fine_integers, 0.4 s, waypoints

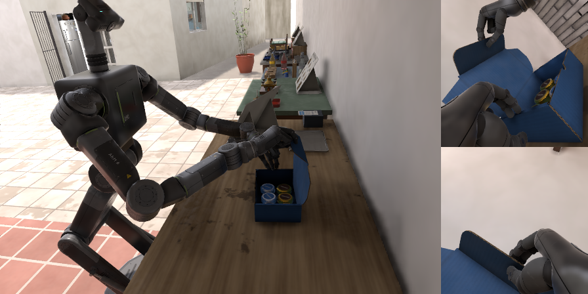R 642 -42 249, 83 30 -47, 44 16 88, 0, tips 16 45 121, 24 60 126, 6 56 125, -10 43 56, -22 42 50. L 580 108 72, 38 -48 -79, -39 69 -61, 30, tips 15 -24 124, 23 -69 125, 6 -70 125, -10 -40 66, -21 -39 59. Base. Camera 543 -944 664, -15 90 -42, 99 12 -8
64209,-4203,24944,13071,18683,11240,0,1554,4529,12143,2368,6023,12608,575,5649,12484,-983,4274,5589,-2207,4175,5044,57971,10764,7171,-7509,26525,-8660,3038,1488,-2428,12403,2349,-6895,12506,587,-7037,12522,-957,-4030,6584,-2092,-3890,5922,0,0,0

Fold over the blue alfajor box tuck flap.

64594,-4226,21861,12092,17250,12529,0,1650,5293,11845,2175,4921,12268,579,4949,12141,-991,4289,5569,-2175,4177,5041,57870,10766,6102,-7627,26768,-8337,1564,1510,-2389,12382,2349,-6795,12606,582,-6416,12455,-975,-4032,6729,-2143,-3895,5866,-3,14,1
